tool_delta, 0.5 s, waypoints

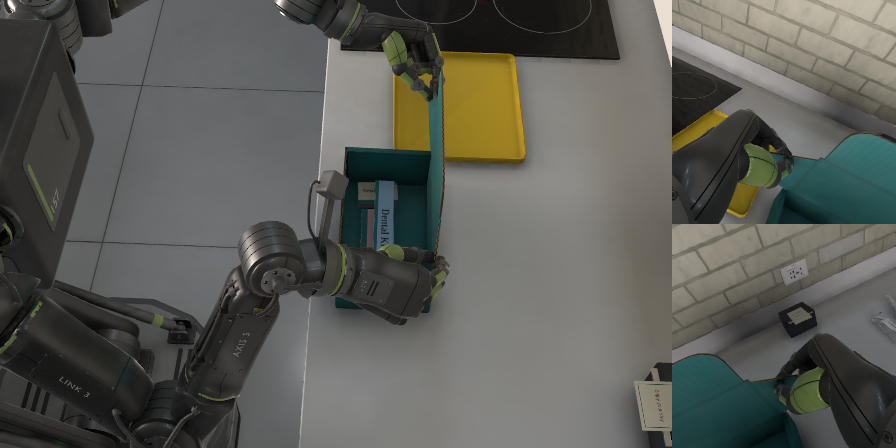R 122 854 560, 52 57 63, 77 0 -64, 0, tips 15 40 123, 17 53 125, 7 46 63, -10 43 56, -22 42 51. L 138 849 845, 45 58 -68, -83 0 -55, 0, tips 14 -41 123, 16 -54 125, 6 -45 63, -10 -43 55, -22 -42 50. Base. Camera 1023, 0 81 59, 100 0 0

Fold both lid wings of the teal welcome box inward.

R501472502468499524500t504511496i502487494m500499501r500500500l500500500 L501527501533500477501t503487495i503515493m500500501r500500500l500500500 B500499500
